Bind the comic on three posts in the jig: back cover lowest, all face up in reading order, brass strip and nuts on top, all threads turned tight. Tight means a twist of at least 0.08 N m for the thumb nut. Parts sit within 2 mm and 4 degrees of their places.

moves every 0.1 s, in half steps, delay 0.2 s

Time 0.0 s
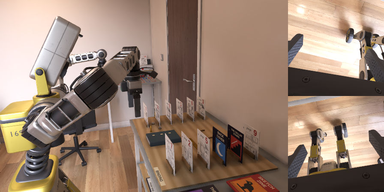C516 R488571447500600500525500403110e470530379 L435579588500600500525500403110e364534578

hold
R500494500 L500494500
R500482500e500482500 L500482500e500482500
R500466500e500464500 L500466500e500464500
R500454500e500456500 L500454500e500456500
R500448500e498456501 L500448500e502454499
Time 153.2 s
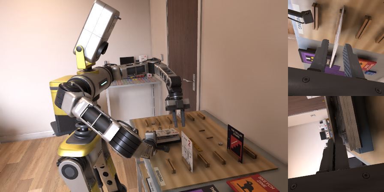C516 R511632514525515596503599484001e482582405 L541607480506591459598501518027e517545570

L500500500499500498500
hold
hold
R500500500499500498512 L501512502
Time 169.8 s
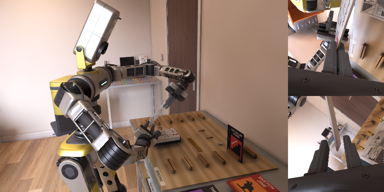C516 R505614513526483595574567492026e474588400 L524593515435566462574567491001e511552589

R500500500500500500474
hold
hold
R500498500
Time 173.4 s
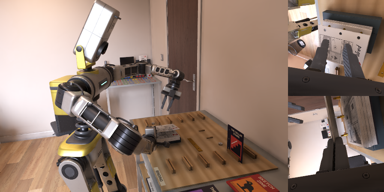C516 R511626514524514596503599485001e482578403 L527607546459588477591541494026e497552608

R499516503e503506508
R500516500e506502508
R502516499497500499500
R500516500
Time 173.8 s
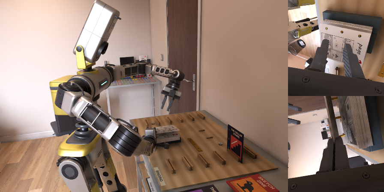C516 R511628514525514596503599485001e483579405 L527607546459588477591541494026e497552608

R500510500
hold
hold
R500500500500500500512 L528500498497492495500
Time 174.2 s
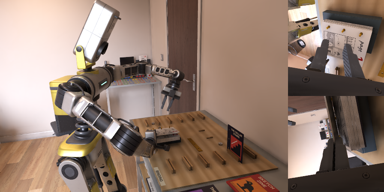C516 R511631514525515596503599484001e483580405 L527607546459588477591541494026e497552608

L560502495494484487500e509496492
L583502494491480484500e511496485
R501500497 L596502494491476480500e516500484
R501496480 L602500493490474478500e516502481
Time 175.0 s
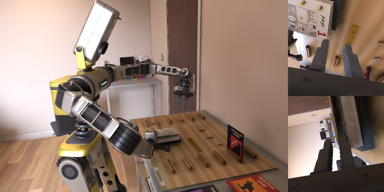C516 R511630509525514596505599484013e481577401 L558607544486591460596522516026e503552601

R489484481507508468500 L604500496488474479500
R490482485509510467500 L604498496488474479500
R490480485508510465513 L601498495491474480500
R488482486508508465500 L587498496492478481500
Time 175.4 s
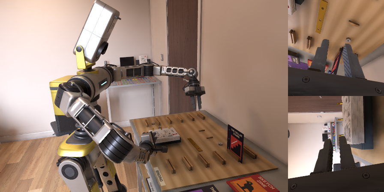C516 R509626503533503594525596488013e473583396 L581607543509587452594509533026e509555592

R489482484508508465500 L568500497493482486500
R488482486508510465500 L539500500496488491500
R487482485509510467500
R487480485509508467500
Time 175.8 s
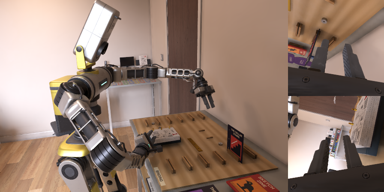C516 R507622501538490592546588490026e468586394 L597607542525583449589501546026e512557585

R488482486507508468500 L500500500
R489484488507508471500e494508502
R490488490504506478500e497506502
R495494496504504488500
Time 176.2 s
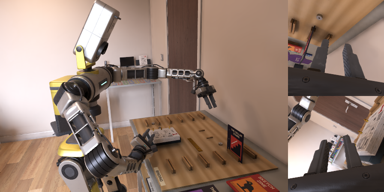C516 R504618497539475588566574491026e464590393 L598607543527582450588500548026e513557584

R499498498
R500500500500500500500
hold
B500500499
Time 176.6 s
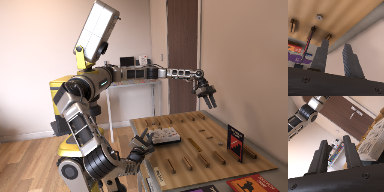C516 R503617496539468586574567491026e463591394 L598607542527582450588500548026e513557584

B500500490
B500500474
L502500496 B500500457
R501500497 L501500494 B500500445
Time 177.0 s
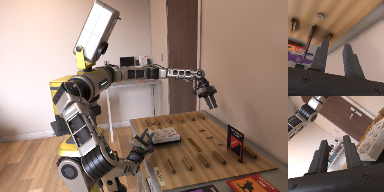C516 R503617494541469586574567489026e462591393 L599607539526582449589500546026e513557583

B500500438
L500500500 B500500439
B500500446
B500500459
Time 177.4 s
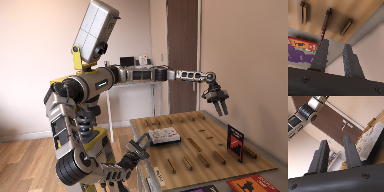C516 R500617479557469576570567475026e439591387 L603607504516582445596500528026e528557563

B500500475
L501500504
hold
L501500504
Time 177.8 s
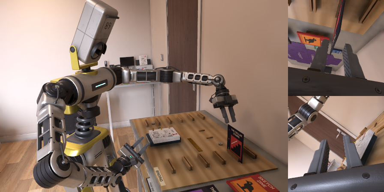C516 R497617472563469571568567469026e429591386 L602607488511582444598500519026e533557554

hold
R500500500
hold
hold
L500512500
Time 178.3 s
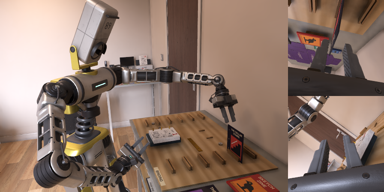C516 R497617473563469571568567470026e429591386 L602607489511582444598500520026e533557554

L499526498501500497500
L497534499
L498534501501500497500
L500530500
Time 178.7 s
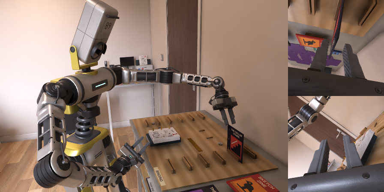C516 R497617473563469571568567470026e429591386 L602612489512582444598499520026e532559555

L500520500
L500510500
hold
L500500500
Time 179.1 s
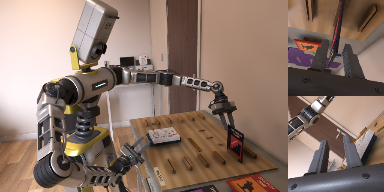C516 R497617473563469571568567470026e429591386 L602617489513582444598498520026e532562555

L500500500500500500474
hold
hold
hold
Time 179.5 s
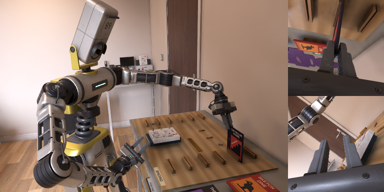C516 R497617473563469571568567470026e429591386 L602617489513582444598498520002e532562554

L500496500
L500480500
L494460502500502500500
L470450509500506507500
L443448515501510519500
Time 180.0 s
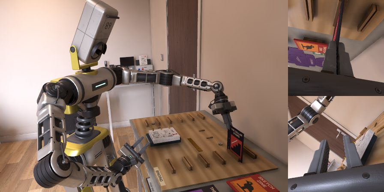C516 R498617473563469571568567470026e429591386 L602614489513582444598498519002e532560556

L417454524499514527500
L403460528500516532500
L395464531501518533500
L395464531501518533500
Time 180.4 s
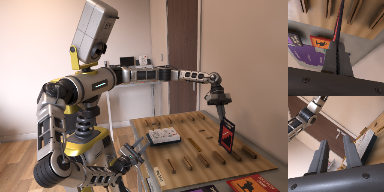C516 R497617473563469571568567470026e429591386 L591604492500583444599509513002e531556564

L395466531500518534500
L394464532500518534500e484492543
L394464532500520534500e481488543
L395462531501520533500e480494538
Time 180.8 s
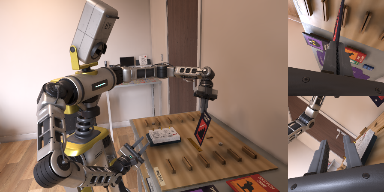C516 R497617473563469571568567470026e429591386 L565595500470579447594535499002e527553578

L396462533501518533500e479498539
L399464533500518532500
L413468529501516529500
L430474522500512524500
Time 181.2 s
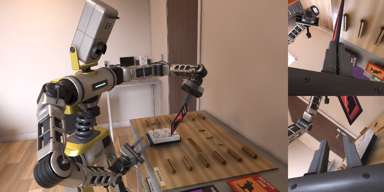C516 R498617473563469571568567470026e429591386 L543587507445569453582556488002e522552586

L460484513500506514500
hold
L500500500
hold
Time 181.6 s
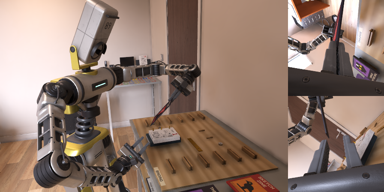C516 R497617473563469571568567470026e429591386 L531583511433561457572567482002e520553589

B500500502
L500500500 B500500512
B500500527
L499500503 B500500540
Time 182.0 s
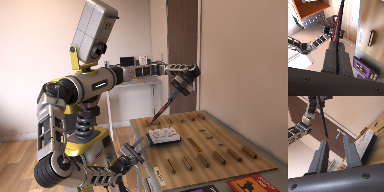C516 R498617474562469572568567471026e431591387 L530583513434561457572567483002e519553591

B500500540
B500500528
hold
L501500497
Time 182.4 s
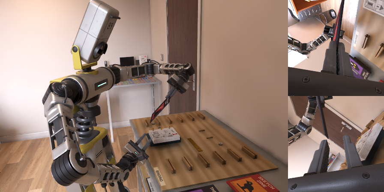C516 R501617482554469578571567478026e443591388 L529583525439561449574567491002e509553601

hold
hold
hold
R504500519500494500500 L500518500
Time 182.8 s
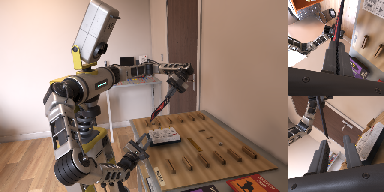C516 R501617482554469578571567478026e443591388 L529583524439561450574567491002e509553600

R508498543500486500500 L500538500
R514496566500478500500 L501544502
R516496576500476500500 L500538500
R519492570500484500500 L500522500
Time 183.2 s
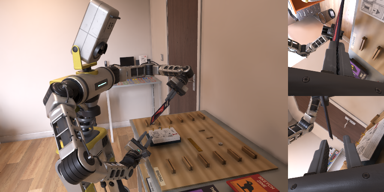C516 R502616488548469582572567483026e447592390 L529588524439561450574567491002e509554600

R520488557500492500500
R517486542 L500500500
R513488533
R507494517
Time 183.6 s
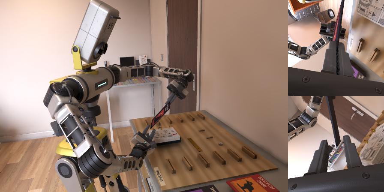C516 R506614503539468587574567492026e457594399 L529592524439561450574567491002e509556600

hold
R500500500
R500500500500500500474
hold
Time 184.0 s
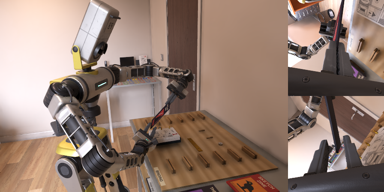C516 R507613506539468586574567491026e459595402 L529592524439561450574567491002e509556600

hold
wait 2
L500500500
hold
hold
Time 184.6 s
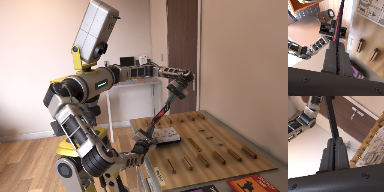C516 R507613506539468586574567491002e459595402 L529592524439561450574567491002e509556600

L500500500500500500524
hold
hold
hold
L502498503
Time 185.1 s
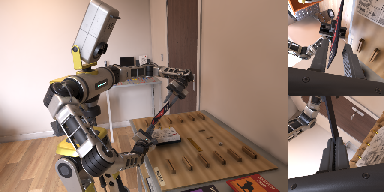C516 R507613506539468586574567491002e459595402 L529592524439561450574567491026e509556600

L506492505
L514486510
L516484513
R501500502499498506500 L521480520
R503504505497496514500e510486498 L524478525502502499500
